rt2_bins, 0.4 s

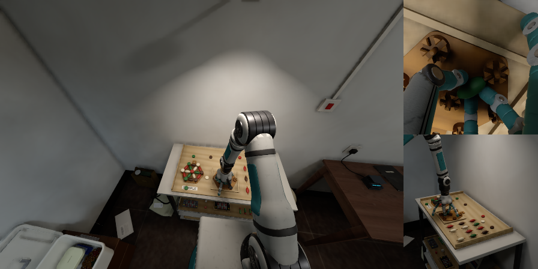R 475 93 36, 0 -1 -100, 54 84 0, 21, tips 0 -19 146, 89 -29 145, 11 15 147, -10 15 146, -89 -29 145. Base. Camera 24 196 953, 70 7 -71, 10 -99 0

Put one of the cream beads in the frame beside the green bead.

0 127 122 150 128 128 132 187 128 119 128 140 124 121 133 135 128 122 136 128 115 124 119 128 128 128
